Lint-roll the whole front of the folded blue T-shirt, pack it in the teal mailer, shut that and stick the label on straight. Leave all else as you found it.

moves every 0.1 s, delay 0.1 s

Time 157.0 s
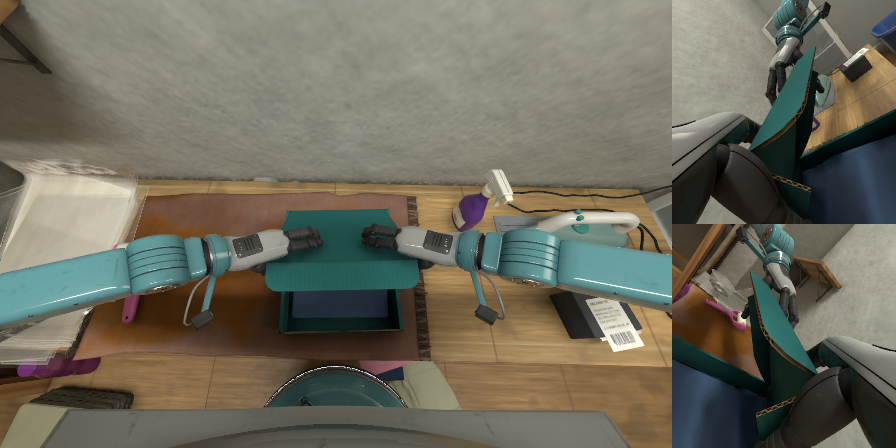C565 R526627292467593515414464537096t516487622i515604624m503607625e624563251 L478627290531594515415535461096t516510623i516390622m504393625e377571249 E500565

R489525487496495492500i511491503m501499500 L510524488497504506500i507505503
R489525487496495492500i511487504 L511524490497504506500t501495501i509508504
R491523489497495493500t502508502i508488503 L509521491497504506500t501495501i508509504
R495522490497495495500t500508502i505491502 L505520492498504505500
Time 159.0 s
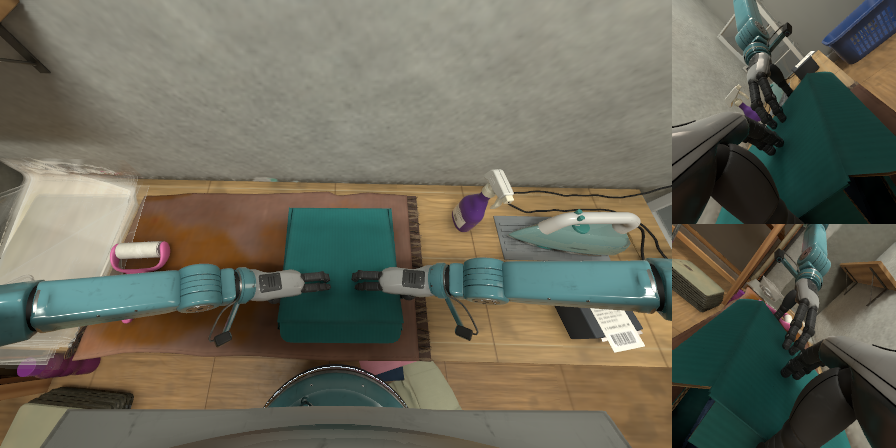C565 R524653281472596506406472520096t514490623i521596626m504606625e615570261 L480653280527596507407528477096t515510622i521394624m504393625e384577256 E500565

Rt501499499
Rt501501500 Lt500496501
Rt501502501i500499500
Rt501502501 L500500501
Ri500499501
Rt502502501i500498501 Lt501496501
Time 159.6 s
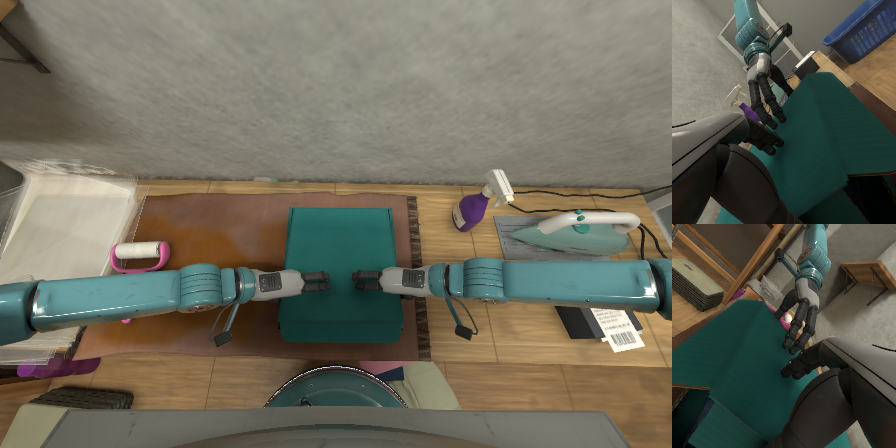C565 R524653281472596506406472520096t515490623i520596626m504606625e615570261 L480653280527596507407528477096t515511622i521394624m504393625e385577256 E500565

Rt502502500
Ri501498500
Rt502503500i501499500
Rt502503501
hold
Rt501503501
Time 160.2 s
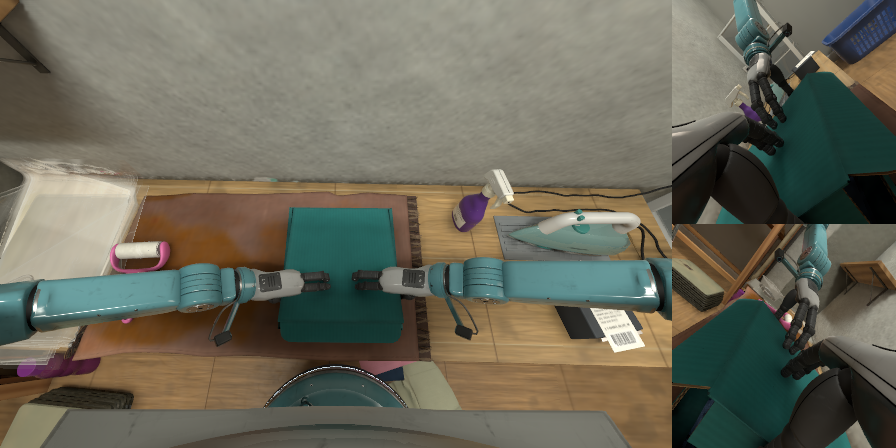C565 R524653281472596506406472520096t516490623i521596626m504606625e615570261 L480653280527596507407528477096t515510623i521394624m504393625e384577256 E500565

hold
Rt501503500
Rt501502500
Rt501502500
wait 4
Ri500497500
hold
Rt501503501i500497501 Lt501496501
hold
Ri500496501
Ri500496501
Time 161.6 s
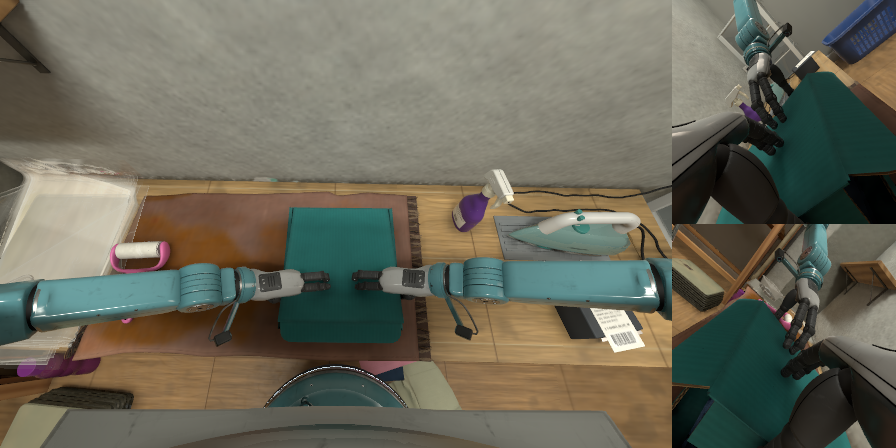C565 R524653281472596506406472520096t516490623i521595627m504606625e615570261 L480653280527596507407528477096t516511623i521394624m504393625e384577256 E500565

Rt501503500
hold
Rt500502500i500498500
hold
Ri500499500
Ri500498501
Ri500497501
Ri500498500
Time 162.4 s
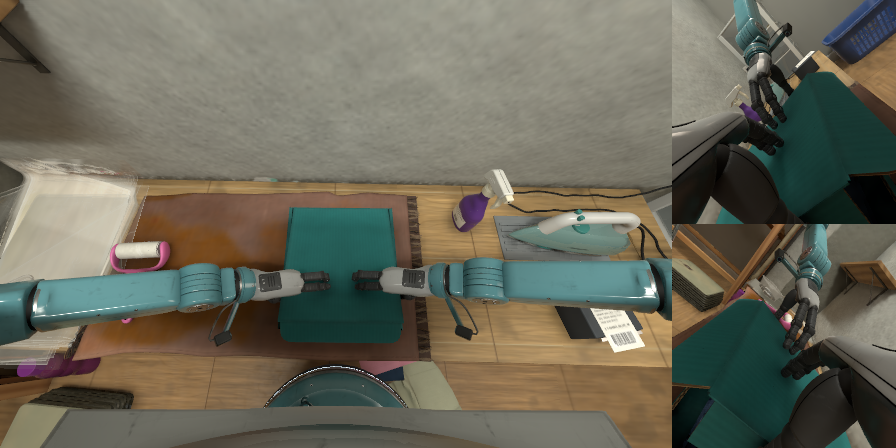C565 R524653281472596506406472520096t515491623i521596627m504606625e615570261 L480653280527596507407528477096t516511623i521394624m504393625e384577256 E500565

Ri500499500
Rt501502500i500500499
Ri500499500
hold
Ri500497501
Ri500496501
hold
Ri500497501
hold
Rt501502500i500498500 Lt500496501
Ri501499500
Rt502502500
hold
Ri500499500
Ri500498500
Ri500499500
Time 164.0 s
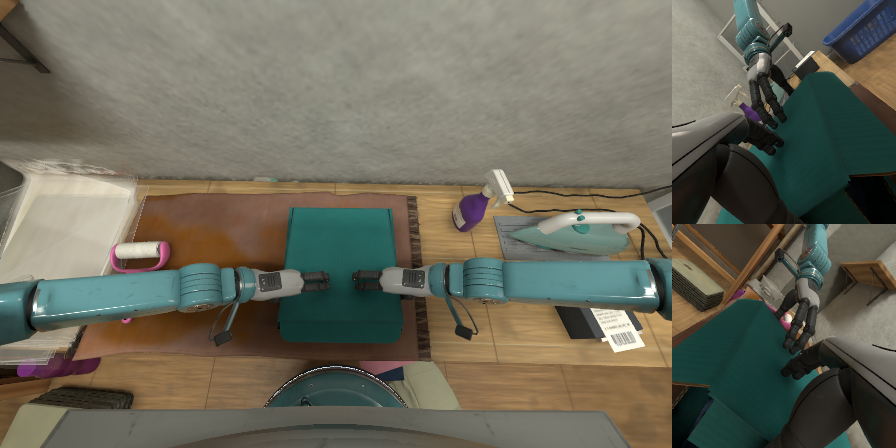C565 R524653281472596506406472520096t516491622i521597626m504606625e615570261 L480653280527596507407528477096t515511623i521394624m504393625e384577256 E500565

hold
Ri500498500
Ri500497501
hold
Ri500496501
hold
Ri500496501 Lt501496501
Ri500495501
Ri500496501
Ri500497500
hold
hold
Ri500498500
Ri500497501
hold
hold
Ri499496501
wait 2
Ri500497500
Ri500498500
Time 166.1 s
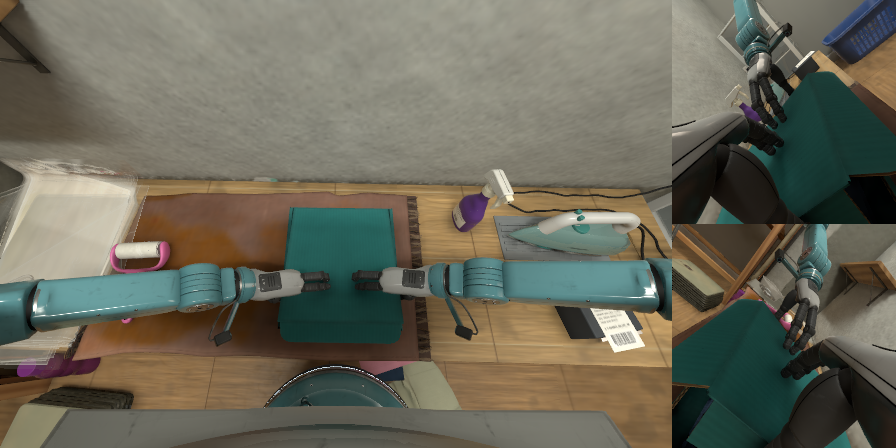C565 R524653281472596506406472520096t517491622i521596626m504606625e615570261 L480653280527596507407528477096t515511623i521394624m504393625e384577256 E500565

hold
Lt500496501
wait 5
Ri501497500
hold
Ri501497501
Ri500497501
Ri500496501
hold
hold
hold
Lt501496501
hold
Ri499496501
hold
hold
hold
hold
Ri500497500
hold
hold
Ri500496501
Ri500495501
hold
Ri500496501
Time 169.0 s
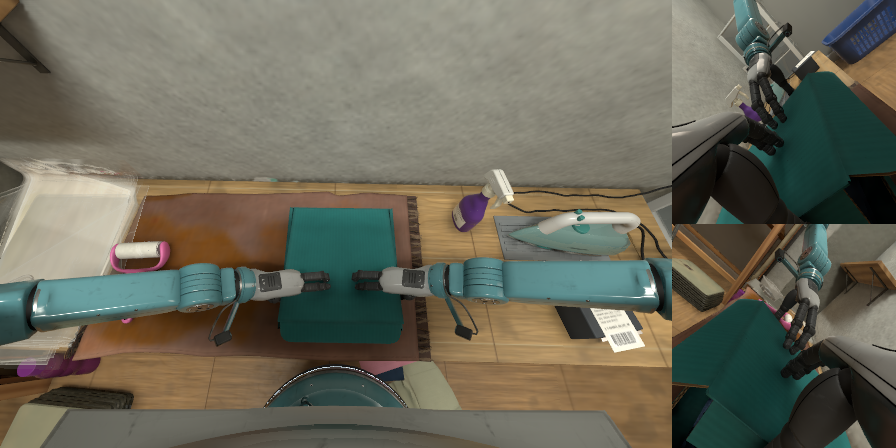C565 R524653281472596506406471520096t517490622i521595627m504606625e615570261 L480653280527596507407528477096t515511623i521394624m504393625e384577256 E500565

hold
Ri500497501
Ri500498500
hold
Ri500499500
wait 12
Rt500502500i501498500
hold
Ri501499500
hold
Ri500499501
Ri500498501
hold
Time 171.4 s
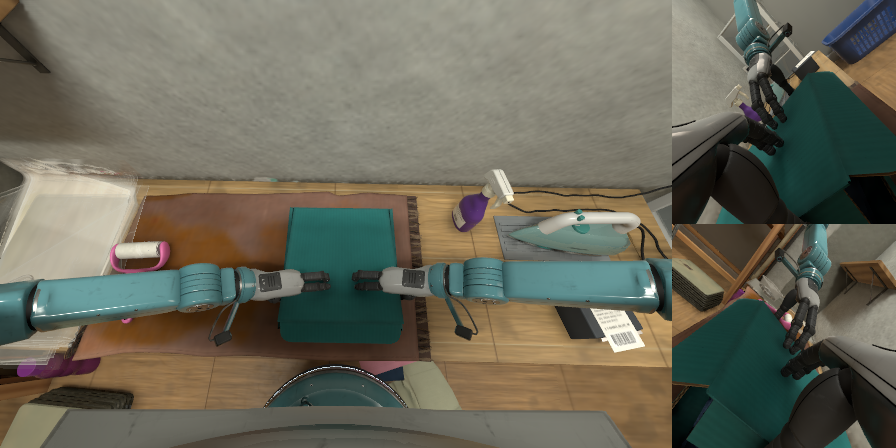C565 R524653281472596506406472520096t516491622i520597626m504606625e615570261 L480653280527596507407528477096t515511623i521394624m504393625e384577256 E500565

hold
hold
Ri500499500
hold
Ri499500500
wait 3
Ri501500500
hold
Ri500501500
hold
Ri500501499
hold
Ri501501499
Ri500498501 Lt500496500
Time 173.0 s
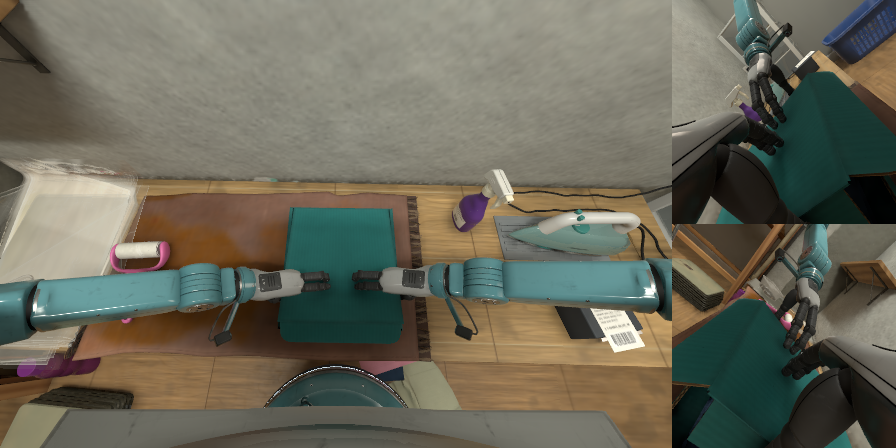C565 R524653281472596506406472520096t516491622i521598625m504606625e615570261 L480653280527596507407528477096t515511623i521394624m504393625e384577256 E500565

hold
Ri500497501 Lt500496501
Ri501499500
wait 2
Ri500498501 Lt501496501
Ri500497501
Ri500498500
Ri500499500
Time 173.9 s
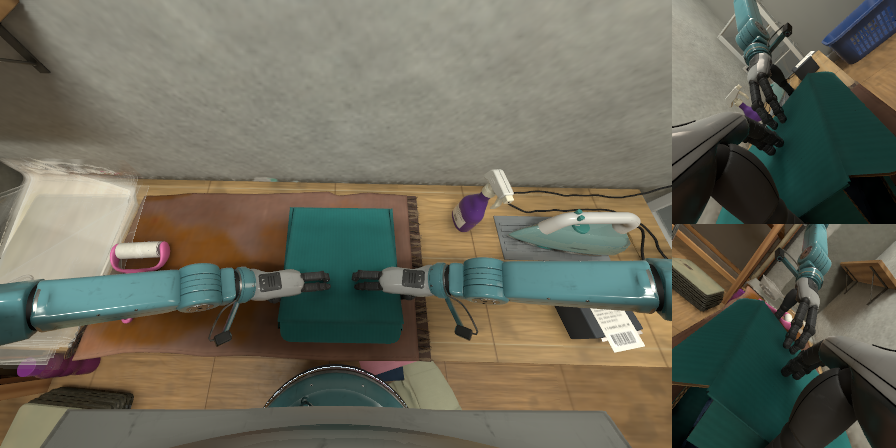C565 R524653281472596506406472520096t516491622i521597626m504606625e615570261 L480653280527596507407528477096t515510623i521394624m504393625e384577256 E500565

hold
Ri500498501
hold
Ri500499500
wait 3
R507499498500501499500 L494498499
R514496494500502500500i501498501 L488496500500502500500
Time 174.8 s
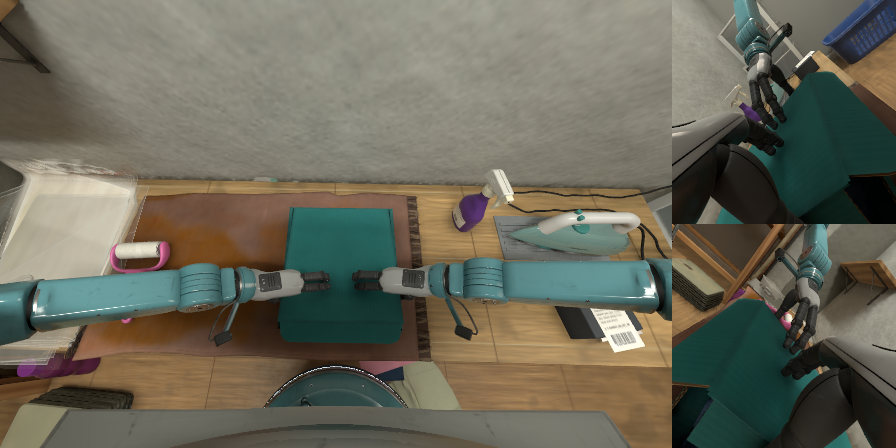C565 R525653281473596506406472520096t516491622i521598626m504606625e616570261 L479653280527596507407528477096t515509623i521394624m504393625e384577256 E500565

R517491488501504501500t500499501 L486491505502504502500t501500500
R515485484502505503500t499496501i500504499 L490484513504505504500t500504500
R511480479502506504500i500508498 L495480520506506505500
R506478478503506505500i500509497 L500478525507507506500t499503500
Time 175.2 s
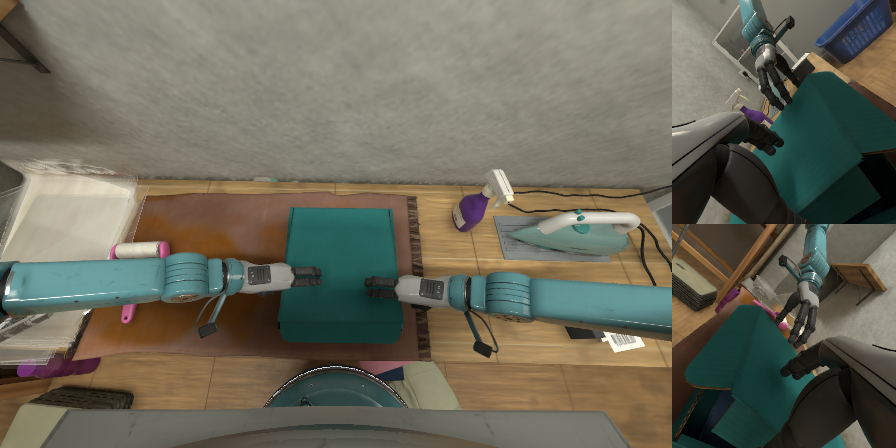C565 R531647274470595510409468526096t516488623i521601626m504606625e623568246 L474647285523597511404525485096t516511623i521394624m504393625e381568263 E500565

R504480477503506505500 L504479530508506506500e507477529
R500484477503505505500 L509483537508505506500e514481531
R496489479502504504500i500503499 L513491544508503506500e521488532
R494494484501503502500 L518501546507502505500e527496531
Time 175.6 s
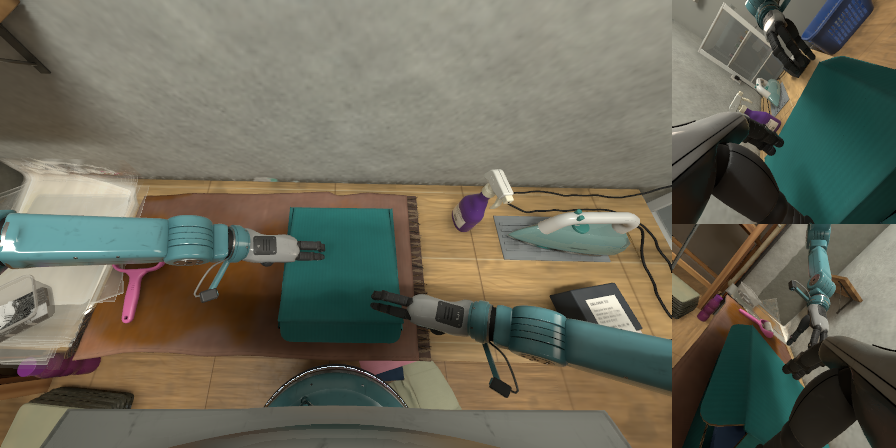C565 R531640265464592516413461531096t516488623i521602625m504606625e626568228 L478640302516596521402517495096t515512623i521394624m504393625e387560276 E500565

R493498487500503501500 L520508546506500505500e531502528
R492499488500503501500 L521510545506499505500
R491500487500502501500 L522509545507500504500
R490501487499502502500 L522510545507500504500
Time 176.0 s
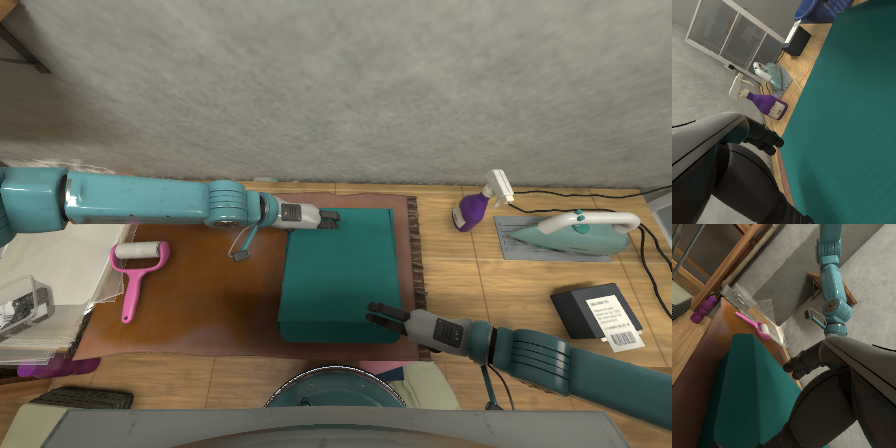C565 R527639259464592518415460535096t516488623i521605625m504606625e624571219 L487644321509595530401511497096t515512623i521394624m504393625e402560288 E500565

R489502488499502502500 L521510546506499504500
R488503489500502501500 L521511545506499504500
R488503490500502501500 L521512543506500504500
R488504491499502501500 L519516539506500504500
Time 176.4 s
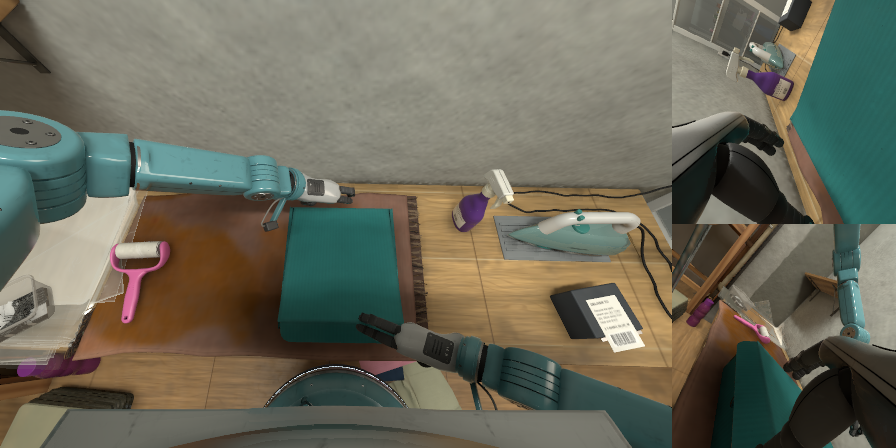C565 R522640255462591518417458538096t516488623i521605625m504606625e620576212 L496649341503593538400505497096t515512623i521394624m504393625e423557297 E500565

R486506493 L516519533505499504500
R481509494500501501500 L512524520503499502500e549511498
R477511496 L508528510e534525490
R475512499500500500500 L505533501e525534484
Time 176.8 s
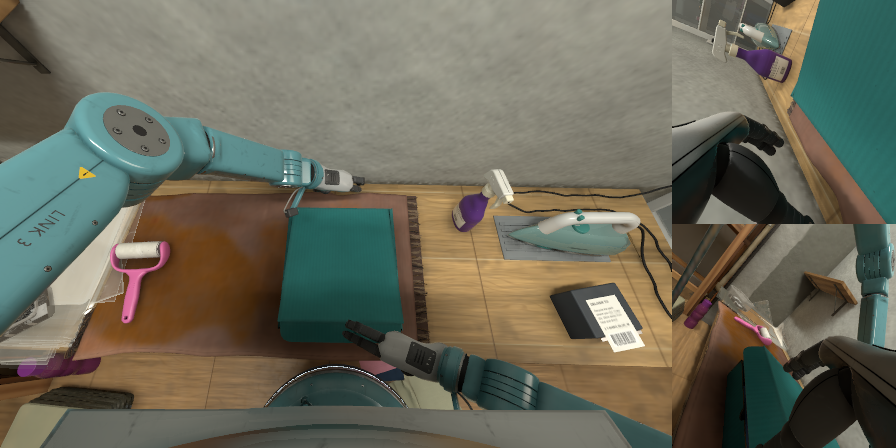C565 R515643252462590518418457539096t516488623i521605625m504606625e615580208 L501657351500591542400502497096t515512623i521394624m504393625e442558299 E500565

R477513502 L504533499e522537480
R481511502 L503528499501500500500e520537476
R485509501 L502521499e518533476
L500511499e511519484
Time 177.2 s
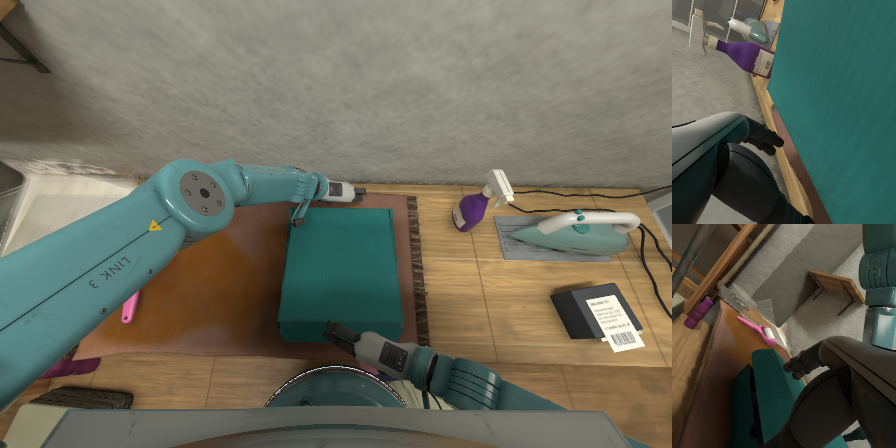C565 R506648253462591518418458539096t516488623i521605625m504606625e607589208 L503669350501591542400502497096t515512623i521394624m504393625e452572290 E500565

R498501500 L500504499500500501500e503507494
Le500501500
L500500501500500500500
hold
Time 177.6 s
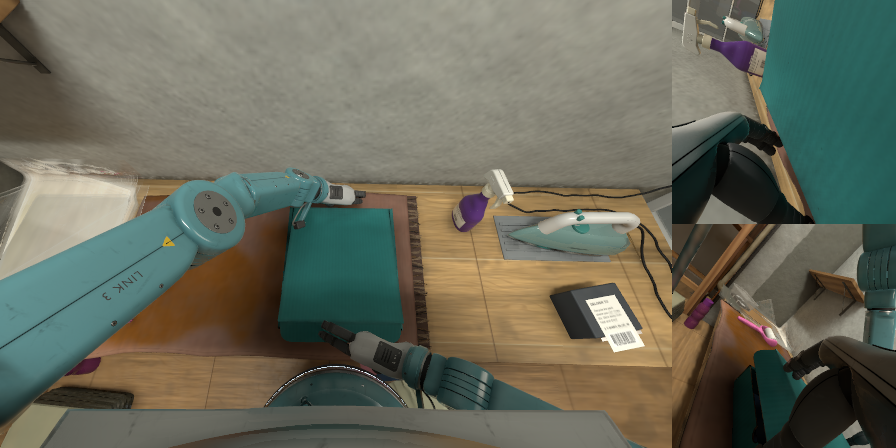C565 R505649253462591518418458539096t516488623i521605625m504606625e605590208 L503671350500591542400502497096t515512623i521394624m504393625e455578286 E500565

R500500500
hold
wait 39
R498502504
R495504509
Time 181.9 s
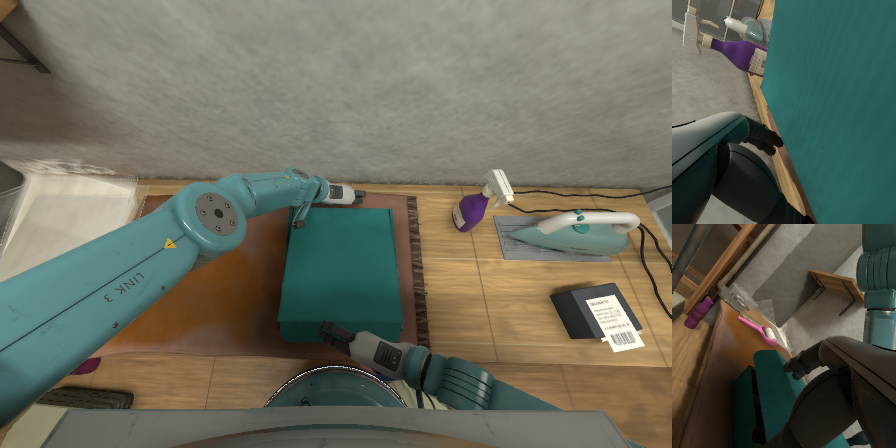C565 R505649254462591518418458539096t516488623i521605625m504606625e604591208 L503671350500591542400502497096t515512623i521394624m504393625e455578286 E500565

R494504511501500499500
R494504511
R495504511
R495505511500500499500
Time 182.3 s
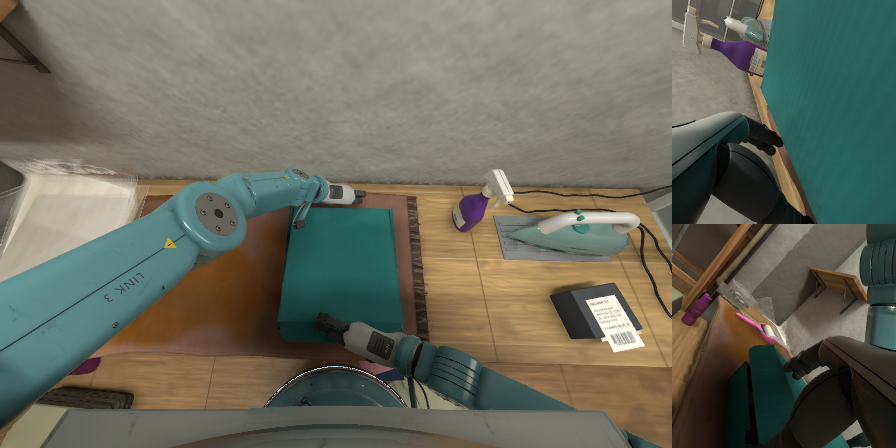C565 R502651258463591519418458539096t516487623i521605625m504606625e602594212 L503671350500591542400502497096t515512623i521394624m504393625e455578286 E500565

R496505512t499500500
R497505512501500498500
R499505512501500497500t498501500
R499506512501500497500t498501500
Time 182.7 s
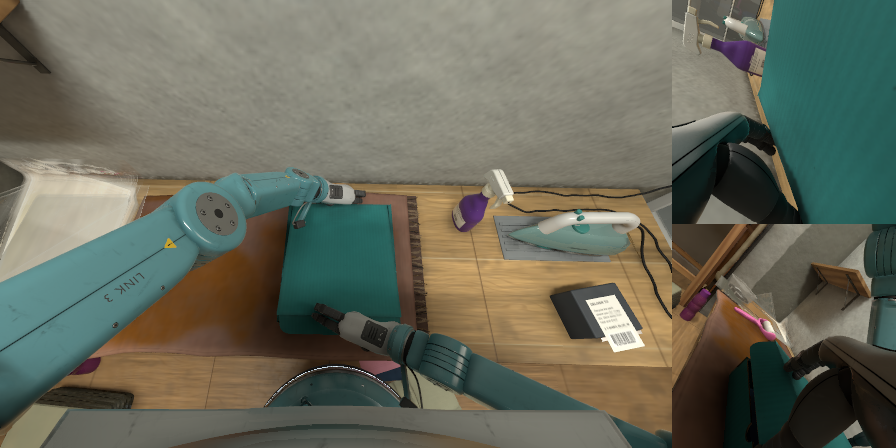C565 R501653263465592520417460538096t517487622i522606624m504606625e600596216 L503671351500591542400502497096t514512623i521394624m504393625e455578286 E500565

R499506514502500497500t497502500 L500501499
R500505515504500497500t495502500i498500500 Lt503501500
R500504516506500497500 Li501501500
R500503515508500496500t490504500 Lt505501500
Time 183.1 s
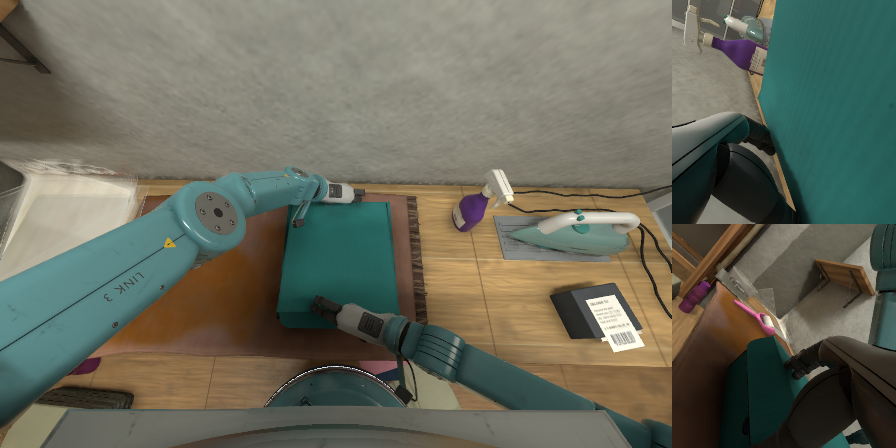C565 R501655268467591524416460537096t522486622i521609623m504607625e598597217 L502670351500590543400502497096t512511623i520395624m504393625e455577286 E500565

R499503514507501493500t489505500i499496501 Li502500500
R498504513504501489500t487507501i499495502e487508500 Lt505502500
R497506511500502485500t488508502i499493503e484509503 Lt505503500
R497507508497502484500t487510502i499492503 Li503499499
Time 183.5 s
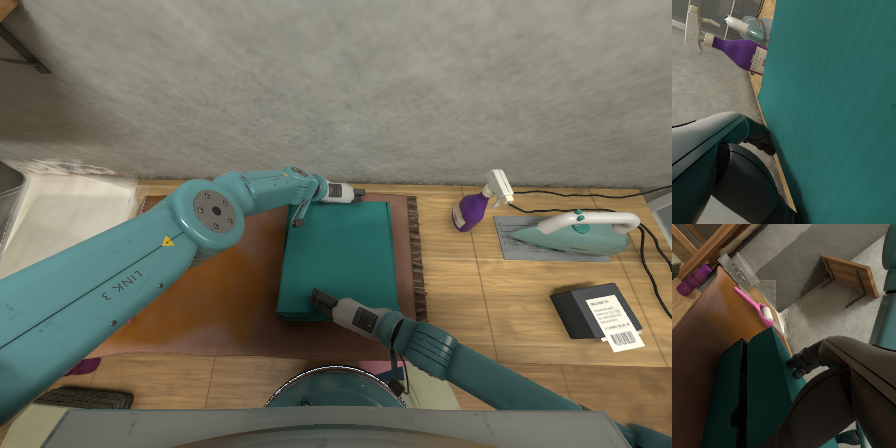C565 R500656272475592530413465536096t519487622i521610622m504607625e594599216 L502670351500591542400502497096t513511623i520395624m504393625e454577287 E500565

R498504505498501489500t488509501i500492503 Lt506502500i503500500
Rt488507500 Li502501500
Rt487506499i500493502 Li502504502
Lt505502500i502505502
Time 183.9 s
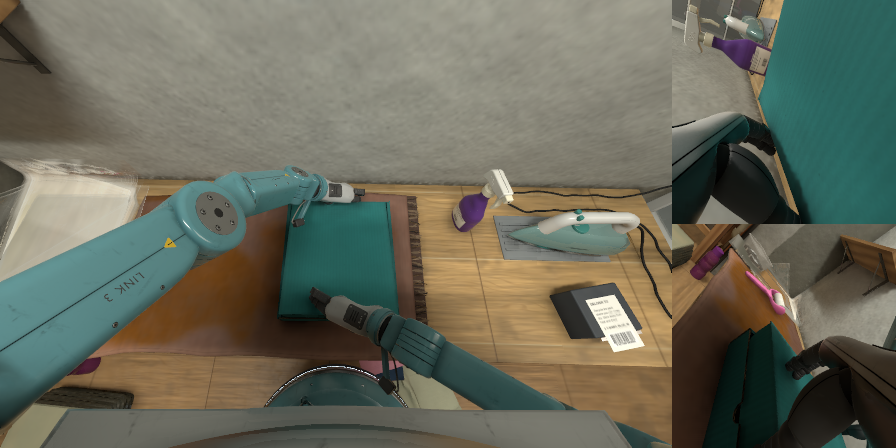C565 R500657272485595528411475539096t518489623i520607624m504607625e590601216 L502670351500591543400501497096t515513623i521397624m504393625e455577287 E500565

Rt487505499 Lt505502500i502505502
Rt485506499i501492503
hold
Lt506499501i502504501
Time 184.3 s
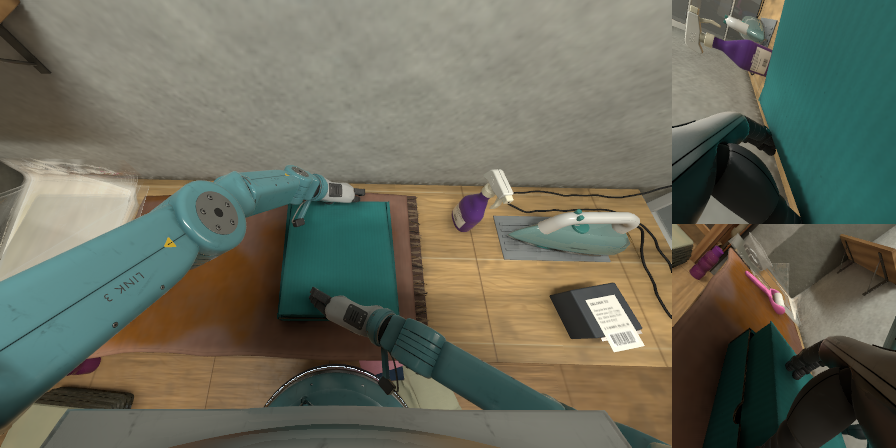C565 R500657272485595528411475539096t516489622i520607624m504607625e590601216 L502670351500591542400502497096t515514622i521400626m504393625e455577287 E500565

hold
hold
Ri501492502 Lt505497501
Rt488505499 Lt505497501
Rt489505500
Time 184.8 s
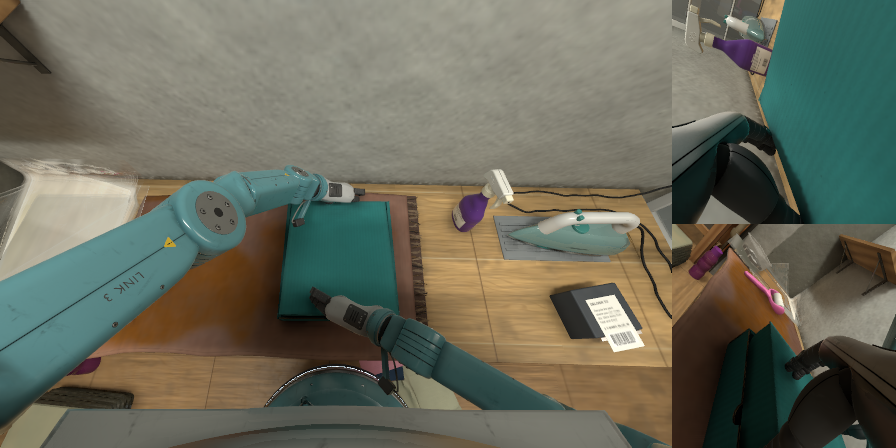C565 R500657272485595528412475539096t515489622i521606624m504607625e589602216 L502670351500591542400502497096t516513623i521401626m504393625e455577287 E500565

Ri501492503 Lt506498501
hold
Rt490506500 Lt504498501
hold
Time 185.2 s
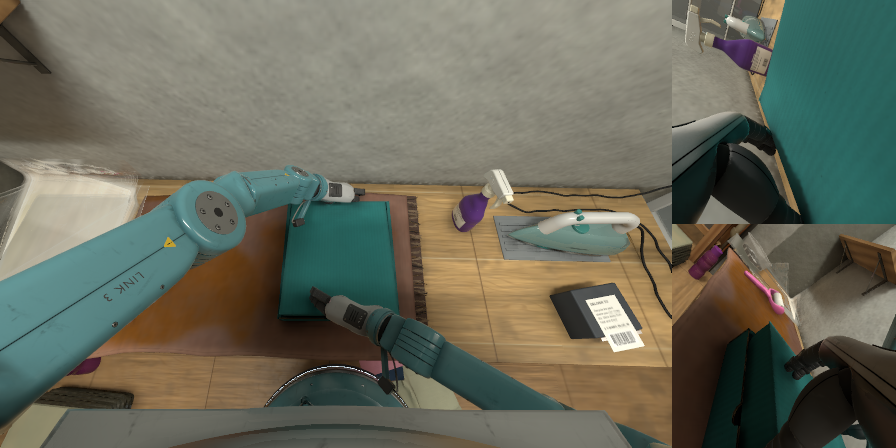C565 R499657272485595528411475539096t515488622i521605624m504607625e589602216 L502670351500591542400502497096t516513623i521401626m504393625e455577287 E500565

Ri501493502
Li501503501
Rt490505500
Rt491505500
Lt505497501i501503500
Ri501493502
Lt505497501i501501500
Rt491505500
Li502501500
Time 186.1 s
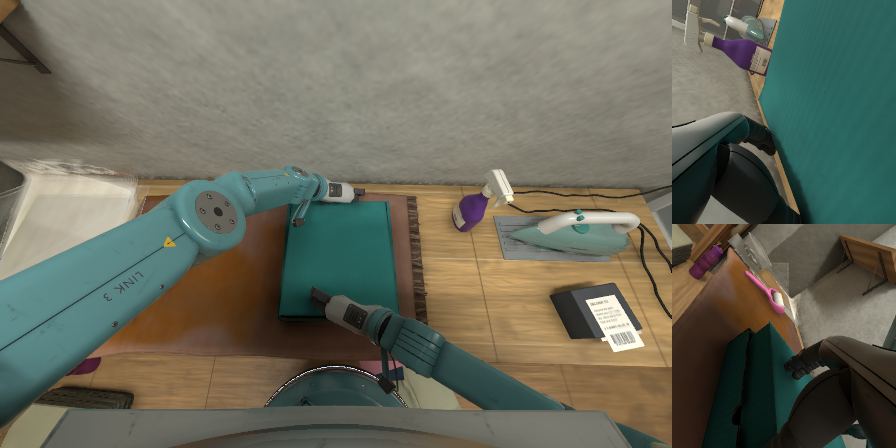C565 R500657272486595528411475539096t516489622i522606624m504607625e589602216 L502670351500591542400501497096t516510623i521404626m504393625e455577287 E500565

Rt492505500 Lt504499500
hold
Ri501492502 Lt504500500i502501501
Ri500491502
Ri500490502 Lt504501499i501502501
Ri500489503 Lt504501499
Rt492505500i500487503
Ri500485504 Lt505501500i502502500
Ri500485504 Lt505500500i502501500
Lt506499500
Lt505498500i502502501
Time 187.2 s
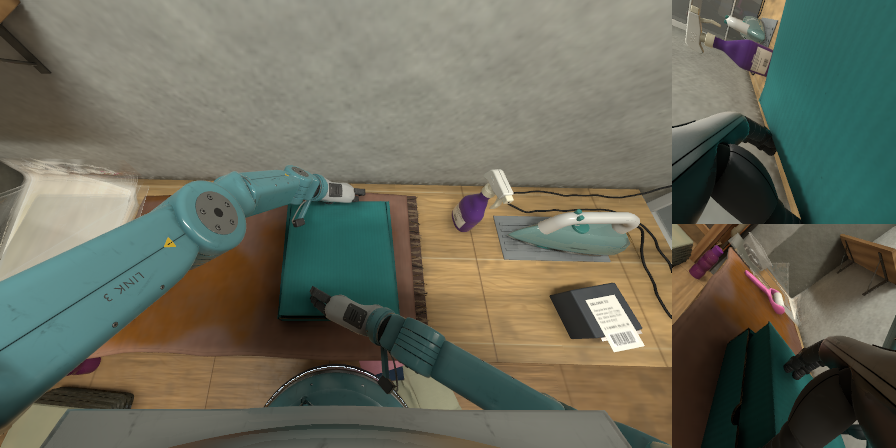C565 R499657272486595528411475539096t517489622i522604625m504607625e589602216 L502670351500591542400502497095t517509623i520405626m504393625e455577287 E500565

Lt504499500i502502501
Li502501500
Ri499487502 Lt504500500i502500500
Lt503500500i502499500
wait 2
Ri500488503 Lt503500500
Li503500500
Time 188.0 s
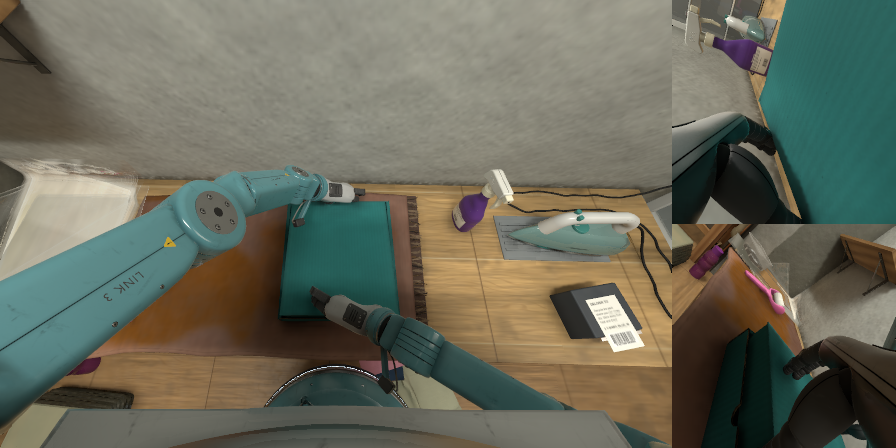C565 R499657272486595528411475539096t517489622i521601625m504607625e589602216 L502670351500591542400502497094t516507623i521403626m504393625e455577287 E500565

R503502502498501497500i500489502
R503504500495504496500 Li502499500
R504506499492506495500
R504507497491507494500
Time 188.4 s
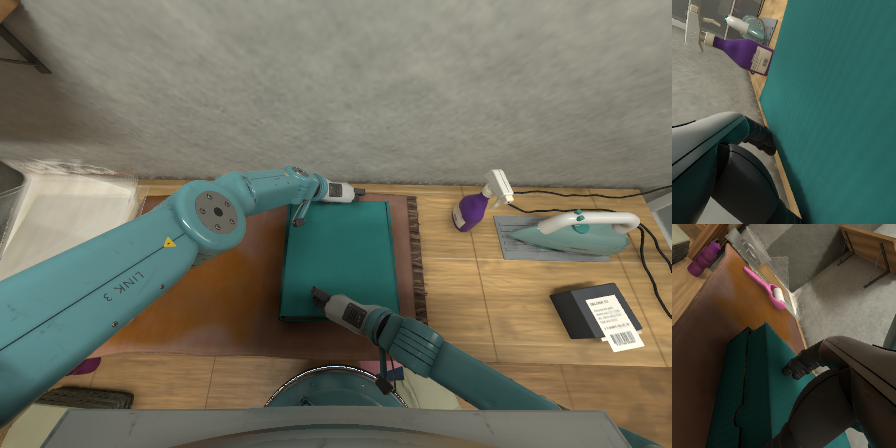C565 R500658272489597523413480545096t515491622i521597626m504606625e587602215 L502670351500591542400502496094t517507623i521402626m504393625e455577287 E500565

R503507496490507494500i501492502 Li502500500
R502509497490506494500t497501500i501493502 Li502499499
R500511498491504495500t501500500
R500512499492503495500t505496501i500498500
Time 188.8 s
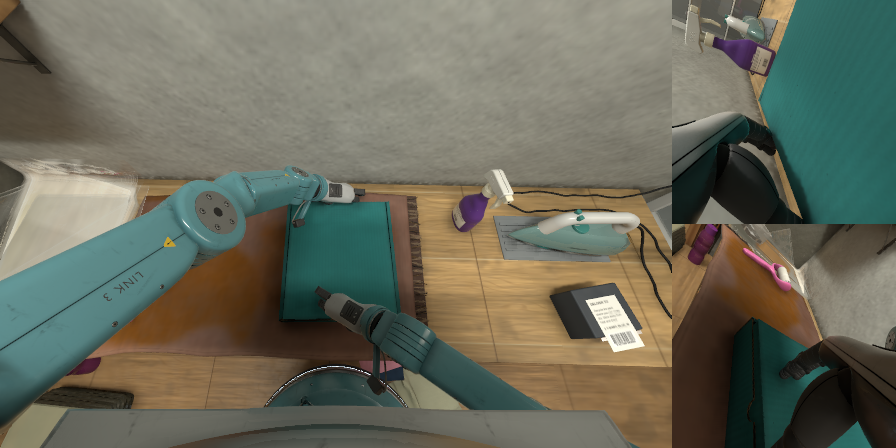C565 R501662270498599510417493555091t509493622i521592628m504606625e582604214 L502670351500591542400502496094t517507623i521402626m504393625e455577287 E500565

R500509499494502496500t505495501i500500499 Li501501501
Rt504496500i500502499 Li501502501
Ri500502499
R500504500i499500500 Li501501500
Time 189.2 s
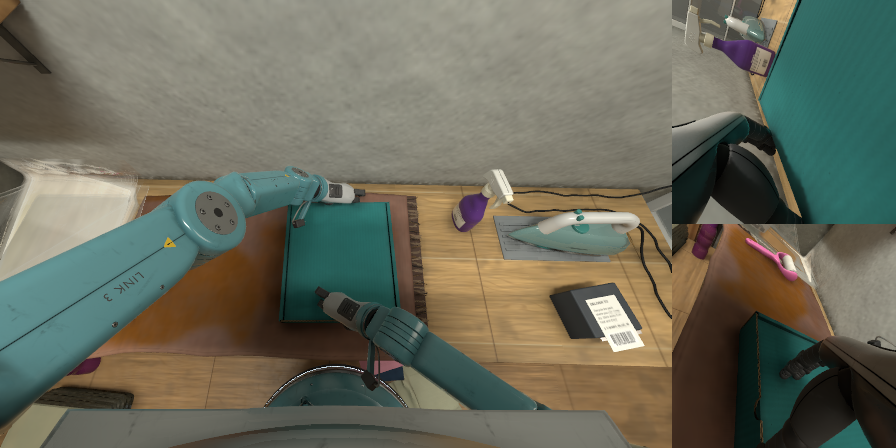C565 R501663270500600505418497557096t515488623i521593627m504606625e581605215 L502670351500591542400502497095t518507623i522402626m504393625e455578286 E500565

Ri499500500
Rt500499500
R501503500 Li500501500
Ri500501500
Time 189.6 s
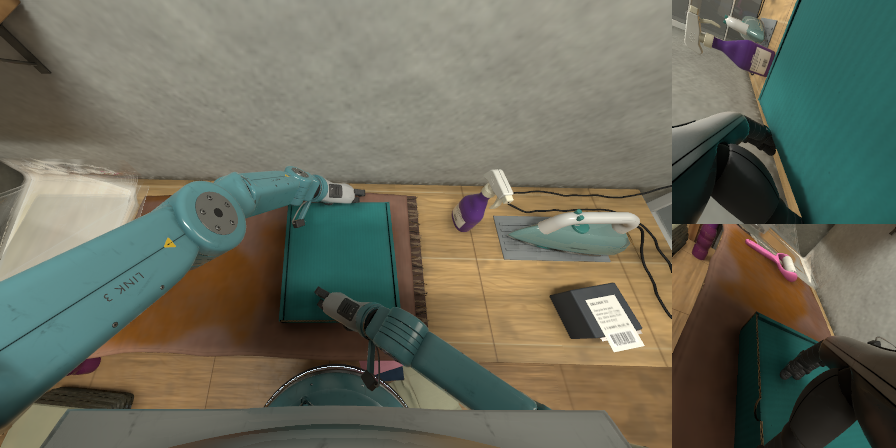C565 R501663270500600505418497556096t515487623i520593627m504606625e581605215 L502670351500591542400502497094t518507623i521402626m504393625e455578286 E500565

Ri500501500 Li500502501
Ri500501500 Li500502501
hold
Ri500502500 Li501501500
Li501500500
Ri500503499 Li501499499
Ri500505499 Li501498499
hold
Ri500503499
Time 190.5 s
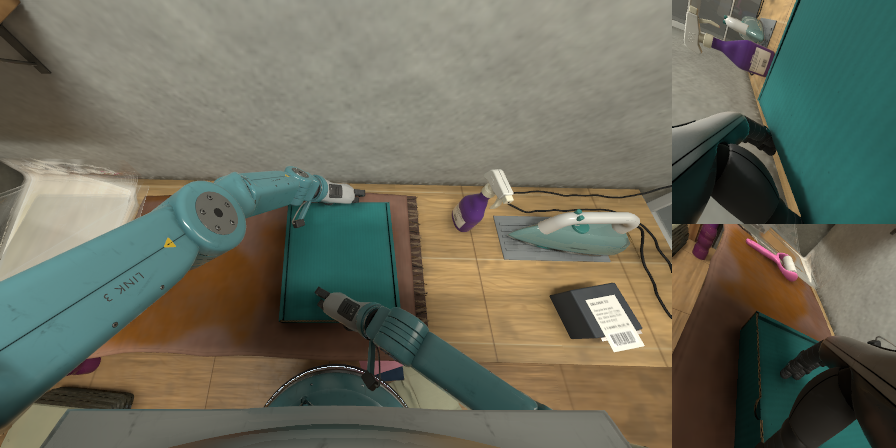C565 R501663270500600505418497556096t515487623i521596626m504606625e581605215 L502671351500591542400502497094t518507623i521404626m504393625e455578286 E500565

Ri500503499 Li501499500
Li501500500
R500502500499500499500i501500500
Li501501501
Ri500498501 Li501501501
Ri500498501m500500501 Li501502501
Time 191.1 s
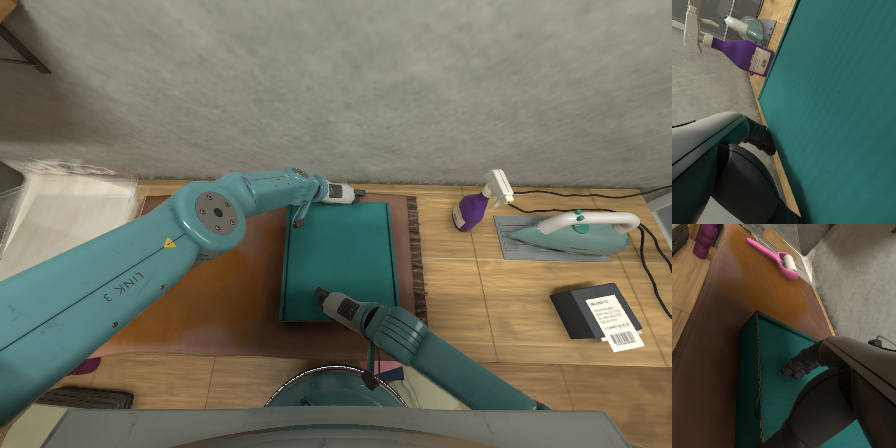C565 R501663270501600505418498557096t515487623i521598626m504606625e581605215 L502671351500591542400502497094t518507623i521403626m504393625e455577286 E500565

hold
Ri500499500
Li501500500
Ri500500499
Lt501500500i500499499
Li500499499
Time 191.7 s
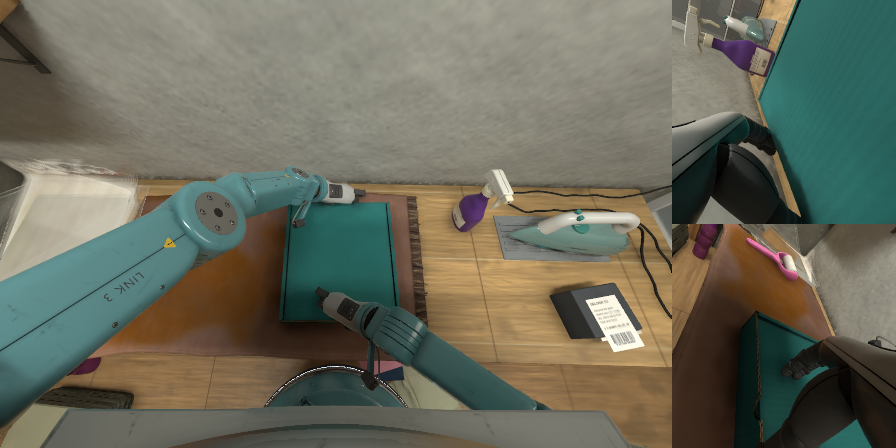C565 R501663270500600505418498557096t515487623i521597626m504606625e581605215 L502671351500591542400502497094t518507623i521404627m504393625e455578286 E500565

Ri500505500 Li500498499
Ri500506500m499501500
R500503500i500507499 Li501499500
hold
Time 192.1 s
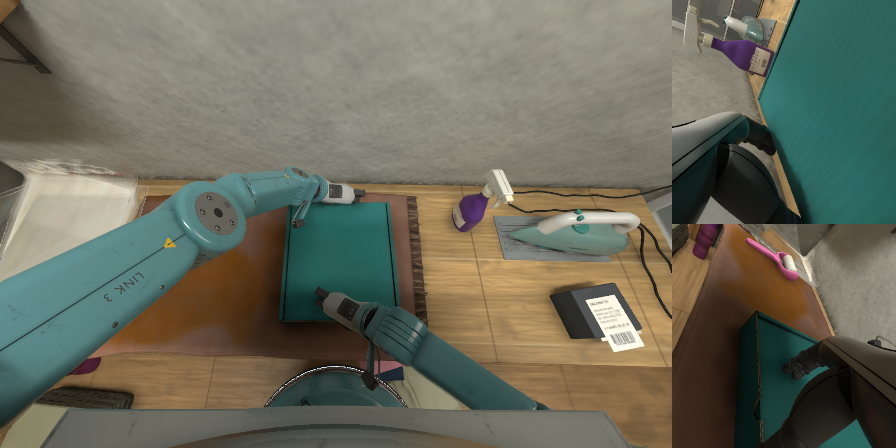C565 R501663270500600505418498557096t515487623i521603625m504606625e581605215 L502671351500591542400502497094t518507623i520403626m504393625e455578286 E500565

Li501501501
hold
Li501502500
Li501502500
hold
hold
Rm500501501
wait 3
Rm500501500 Li501501500
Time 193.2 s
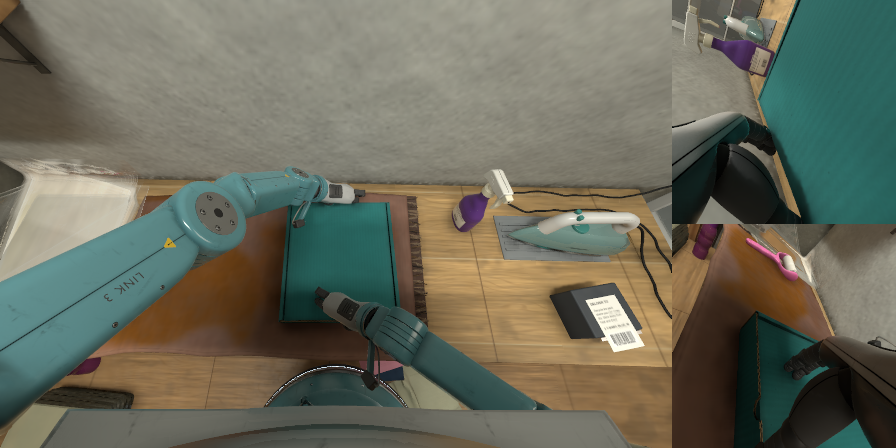C565 R501663270500600505418497557096t515487623i521606624m504606625e581605215 L502671351500591542400502497093t518507623i521405626m504393625e455578286 E500565

Lt502500500
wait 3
R501498500499499499500 L500494499i500501501
R502491501500498499500 L500485501
R504482502500497500500 L500473503i500500501
R507477502500495500500m500499500 L498465501499500500500t497503501i500492498
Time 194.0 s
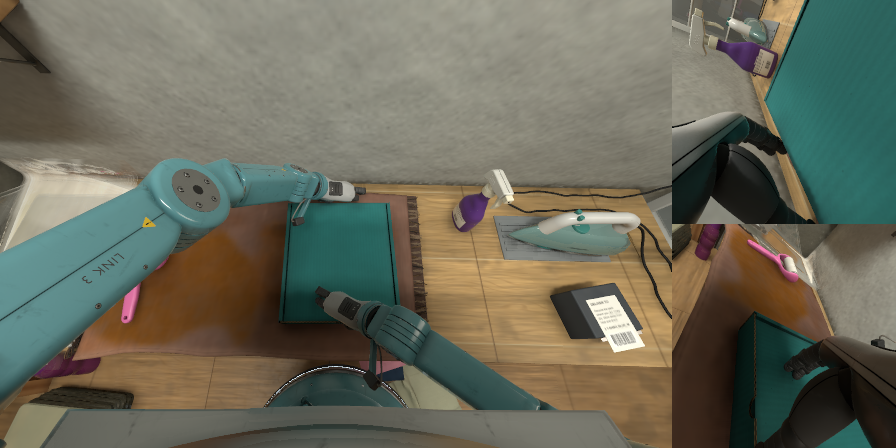C565 R502659270500600505416498554096t515487623i521606624m504607626e583604216 L502664351500591542400502497093t519507623i521405627m504393625e448569293 E500565

R515476505501492500500 L492464493496500500500t496504500i500490497
R524477507503488499500 L485470482493501500500t497504500i500492498
R534480508504485498500 L478478470488501500500i500493498
R540484509505483498500 L472486461485502500500
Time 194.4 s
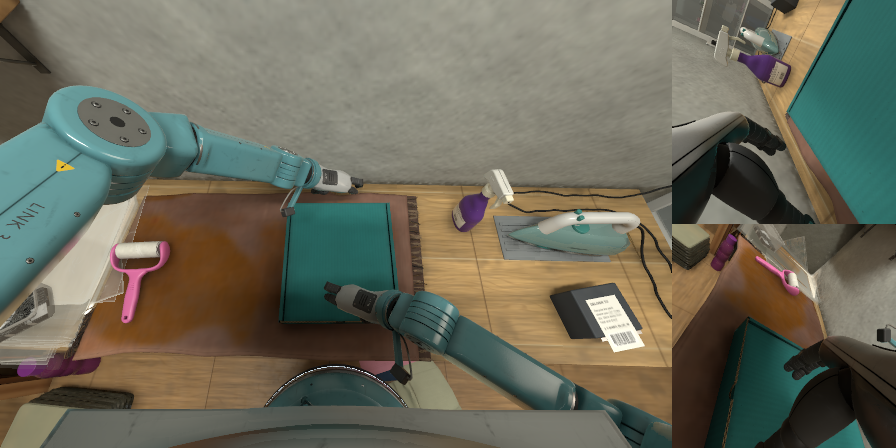C565 R512650273501600509408497539096t515487623i521606624m504606626e596599224 L497651344500594534400501497096t516512623i521396625m504393625e435552300 E500565

R543486510505482498500 L469490456484502500500
R544486511505482498500 L469492455483502501500e477474501
R542487511505483498500 L470492458484501501500e478479499
R538488510504485498500 L473494462485501501500e478485497
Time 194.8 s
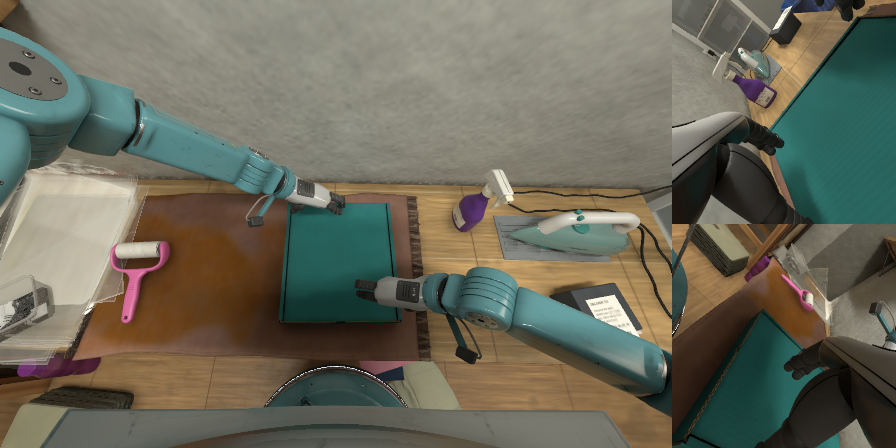C565 R531643277500598518401498514096t515487623i521606624m504606626e616583233 L484647325500599512400500500096t516512623i521395624m504393625e423541301 E500565

R529491507503488498500 L479496471488501500500e482492497
R519494504502492499500 L486498480492501500500e488496497
R509497502 L493499489e494498498
R503500501500499499500 Le499499500
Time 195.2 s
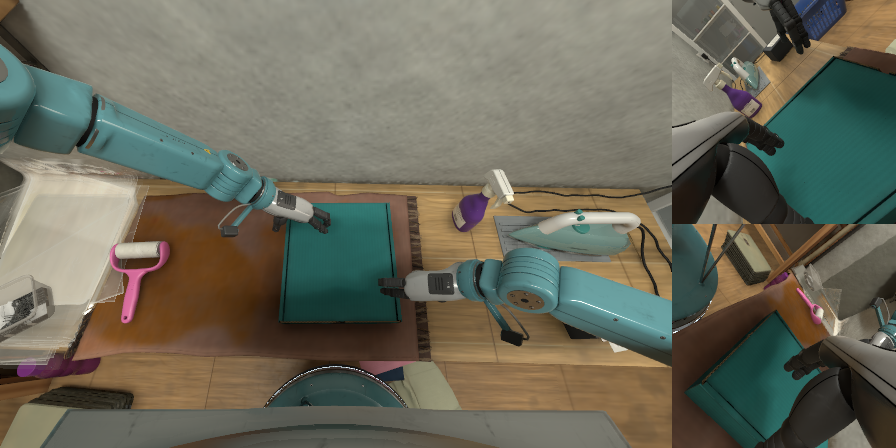C565 R539640280500598521400499501096t515487623i521606624m504606626e622574236 L478645316501600501400501501096t516512623i521395624m504393625e418539300 E500565

L499501499499500501500
hold
hold
hold
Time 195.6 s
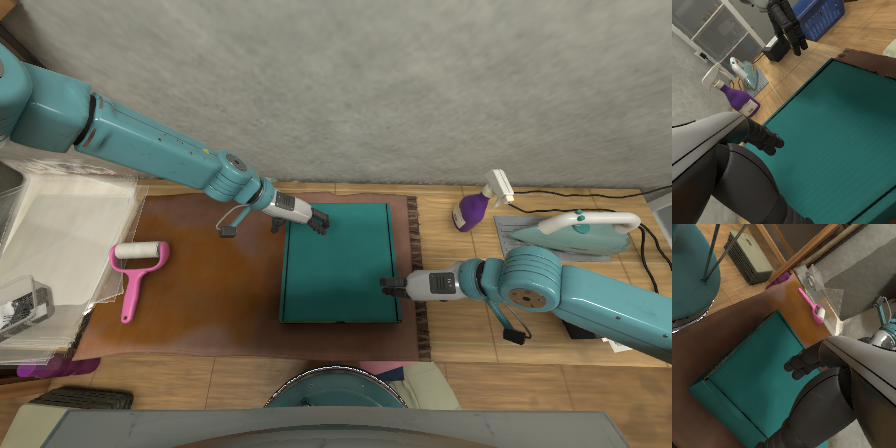C565 R540640280500598521400500501096t515487623i521606624m504606626e622573236 L477645315500600500400500501096t516512623i521395624m504393625e418538300 E500565

Ri499500500m500493500
Ri497500500m500470495
Ri495500500m501447475
Ri495500500m502449459
Rm502470457
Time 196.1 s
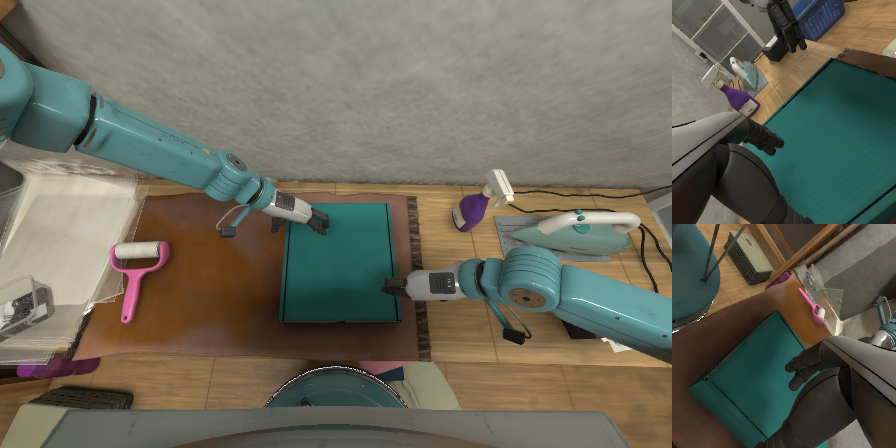C565 R540640280500598521400500501082t515487623i517606624m505562611e622573236 L477645315500600500400500501096t516512623i521395624m504393625e418538300 E500565

Rm501490473
hold
Rm500499496
hold
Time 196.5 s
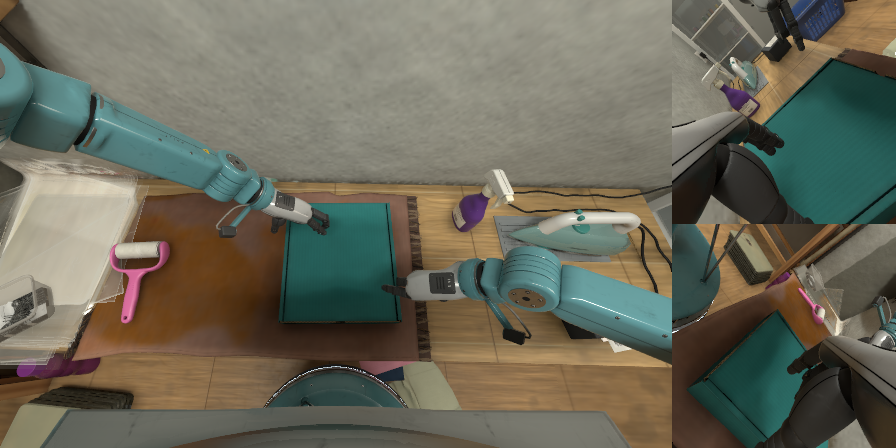C565 R540640280500598521400500501073t515487623i515606624m506544575e622573236 L477645315500600500400500501096t516512623i521395624m504393625e418538300 E500565

hold
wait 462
R507500496504494497500t500504501i500490502 Lt499492501i500504501m500504500
R515500492508487494500t500509502i500485502 Lt499486501i500509501m500510500
R521501488511482492500t500511501i500484501 Lt500485501i500513501m500512500
